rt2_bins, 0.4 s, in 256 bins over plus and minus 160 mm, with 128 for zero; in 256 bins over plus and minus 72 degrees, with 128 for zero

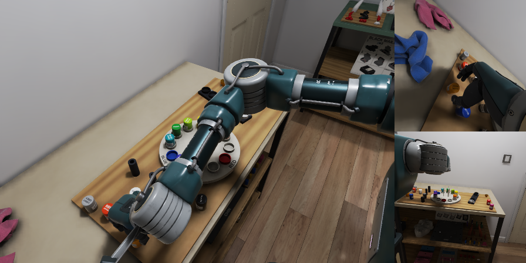R 483 203 72, 0 1 -100, 100 0 0, 48, tips 15 15 124, 23 78 126, 7 78 125, -10 40 66, -22 39 60. Base. Camera 233 289 609, 42 -57 -71, -82 -58 -1

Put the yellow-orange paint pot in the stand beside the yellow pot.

0 128 127 120 127 128 129 163 128 135 128 128 121 128 128 121 128 128 128 128 128 128 128 128 128 128
